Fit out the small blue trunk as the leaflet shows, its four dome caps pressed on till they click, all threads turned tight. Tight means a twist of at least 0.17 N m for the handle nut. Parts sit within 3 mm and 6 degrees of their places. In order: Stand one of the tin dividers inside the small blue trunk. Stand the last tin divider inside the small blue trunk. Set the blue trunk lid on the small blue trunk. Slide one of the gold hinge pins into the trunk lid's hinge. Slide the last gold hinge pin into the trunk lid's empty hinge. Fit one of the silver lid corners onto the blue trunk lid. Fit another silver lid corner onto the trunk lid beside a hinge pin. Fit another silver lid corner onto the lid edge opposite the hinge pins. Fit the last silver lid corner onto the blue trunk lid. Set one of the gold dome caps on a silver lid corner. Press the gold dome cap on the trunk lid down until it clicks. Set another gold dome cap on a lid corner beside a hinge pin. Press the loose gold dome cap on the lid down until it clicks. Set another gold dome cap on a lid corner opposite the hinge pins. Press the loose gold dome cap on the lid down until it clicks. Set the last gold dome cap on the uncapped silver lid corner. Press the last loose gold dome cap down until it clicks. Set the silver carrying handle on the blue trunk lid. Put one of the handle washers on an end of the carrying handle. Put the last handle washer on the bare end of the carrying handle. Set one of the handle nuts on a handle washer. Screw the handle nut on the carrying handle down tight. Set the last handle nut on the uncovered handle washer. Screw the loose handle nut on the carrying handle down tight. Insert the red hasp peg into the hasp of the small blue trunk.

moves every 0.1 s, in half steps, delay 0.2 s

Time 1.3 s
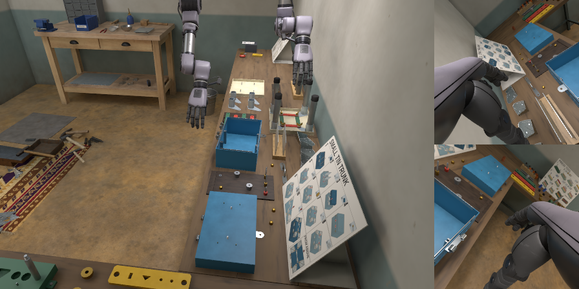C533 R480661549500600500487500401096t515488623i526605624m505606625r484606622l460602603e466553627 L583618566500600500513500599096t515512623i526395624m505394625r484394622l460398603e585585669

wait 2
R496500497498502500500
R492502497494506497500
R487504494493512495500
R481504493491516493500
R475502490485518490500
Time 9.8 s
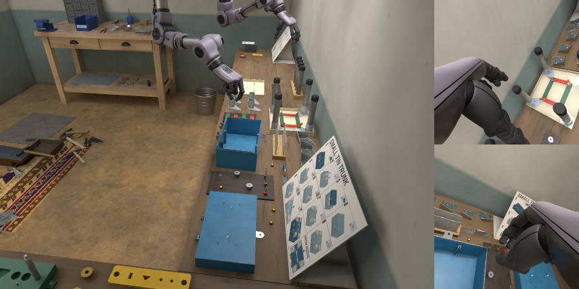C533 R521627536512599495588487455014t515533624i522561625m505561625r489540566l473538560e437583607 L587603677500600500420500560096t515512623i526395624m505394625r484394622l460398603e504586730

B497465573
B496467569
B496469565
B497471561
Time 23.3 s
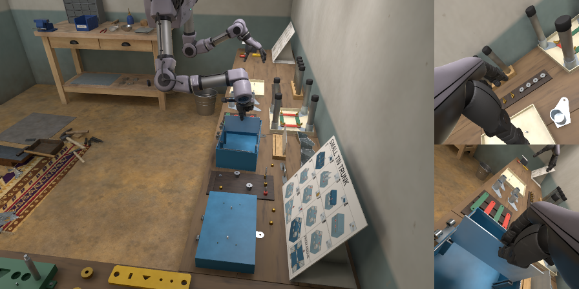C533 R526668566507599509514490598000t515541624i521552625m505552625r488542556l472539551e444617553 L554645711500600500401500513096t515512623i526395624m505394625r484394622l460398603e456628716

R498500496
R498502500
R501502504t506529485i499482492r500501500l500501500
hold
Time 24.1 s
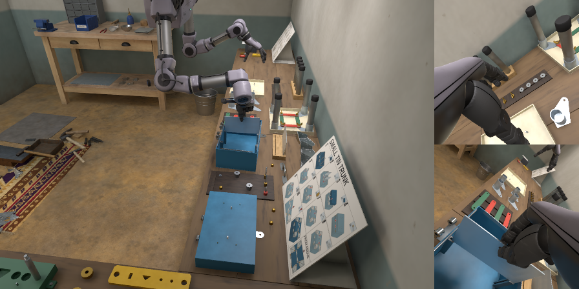C533 R526668566507599509514490598000t516541624i521552626m505552625r488543556l472540551e444617553 L554645711500600500401500513096t515512623i526395624m505394625r484394622l460398603e456628716

R500500502
R500502500501500504500
R500502500501500504500
R502502500501500504500
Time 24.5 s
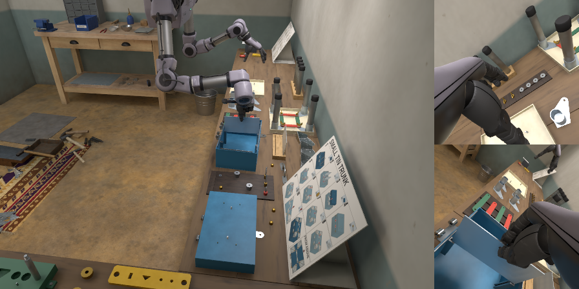C533 R526668567505599510513490599000t516541624i521552626m505552625r488543556l472540551e446618554 L554645711500600500401500513096t515512623i526395624m505394625r484394622l460398603e456628716

R504502499501500504500
R506502499501500504500
hold
hold
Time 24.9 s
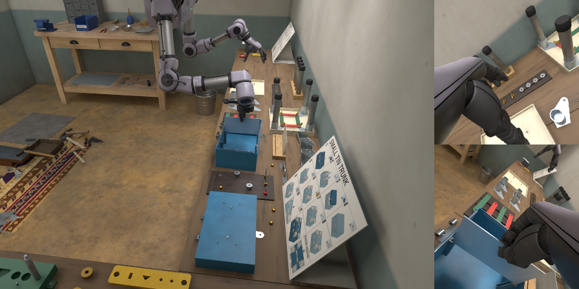C533 R527669566502599510513489599000t516541624i521552626m505552625r488543556l472540551e448618555 L554645711500600500401500513096t515512623i526395624m505394625r484394622l460398603e456628716

R500498500500500498500
R498496498501500496500
R496496499501498496500
R494496499501498496500
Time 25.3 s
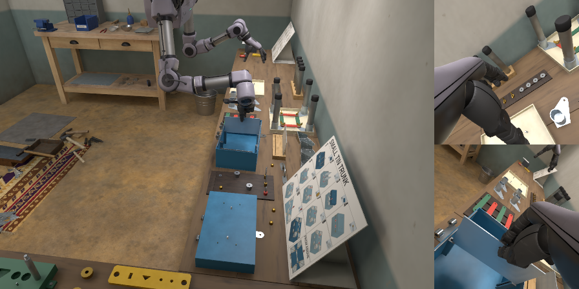C533 R527669566503599511513489599000t516541624i521552626m505552625r488543556l472540551e447618554 L554645711500600500401500513096t515512623i526395624m505394625r484394622l460398603e456628716

R498496500
hold
hold
hold
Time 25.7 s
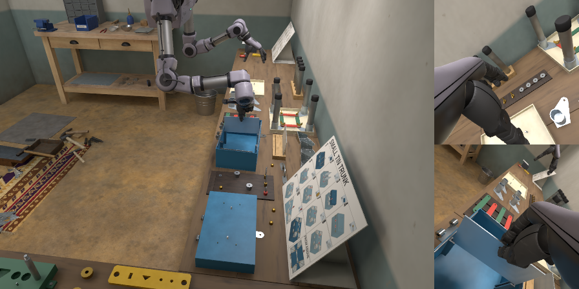C533 R526668566505599511512488599000t516541624i521552626m505552625r488543556l472540551e446617553 L554645711500600500401500513096t515512623i526395624m505394625r484394622l460398603e456628716

R500500500500498502500
R502500500502498504500
hold
R502500500500500502500
R500502500501500504500
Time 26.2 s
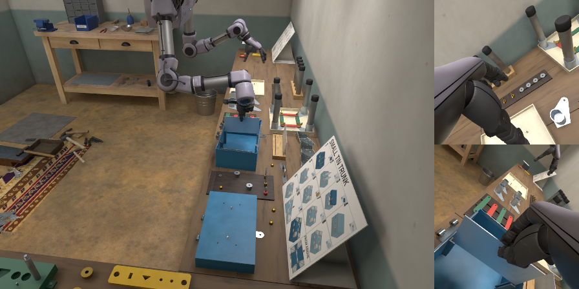C533 R526668566503599513511487599000t516541624i521552626m505552625r488543556l472540551e447617553 L554645711500600500401500513096t515512623i526395624m505394625r484394622l460398603e456628716

R500502500501500504500
R502502498501500504500
R504502498t504529485i498481491m500487493
R504500499500500502500
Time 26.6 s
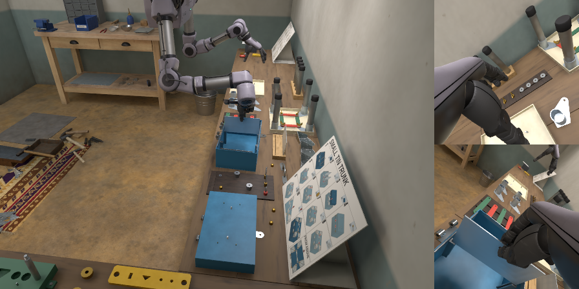C533 R526668566501599513511487599000t516541624i521552626m505552625r488543556l472540551e449618554 L554645711500600500401500513096t515512623i526395624m505394625r484394622l460398603e456628716

hold
hold
hold
R498516500
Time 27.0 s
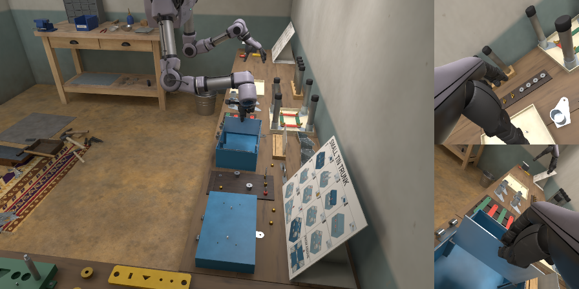C533 R527669566500599513511487599000t515541624i521552626m505552625r488543556l472540551e450618555 L554645711500600500401500513096t515512623i526395624m505394625r484394622l460398603e456628716

R498532500
R500536502
R500536500
R500536500498500498500
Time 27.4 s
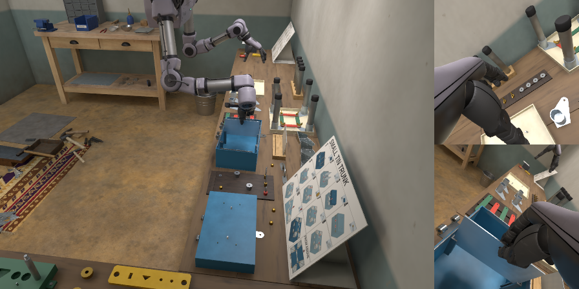C533 R527674566500599513511487598000t515541624i521552626m505552625r488543556l472540551e451619557 L554645711500600500401500513096t515512623i526395624m505394625r484394622l460398603e456628716

R500536500
R500534500
R500530500
R500524500
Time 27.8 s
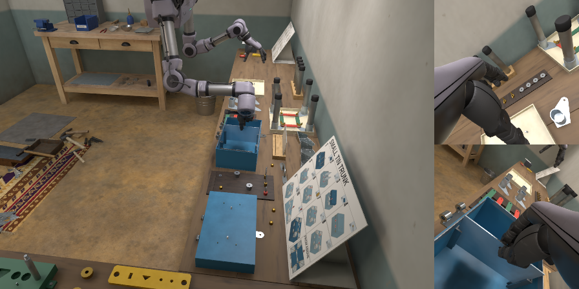C533 R527682566500599512511488599000t515541624i521552626m505552625r488543556l472540551e453620560 L554645711500600500401500513096t515512623i526395624m505394625r484394622l460398603e456628716

R500514500
R500506498
hold
R500500500
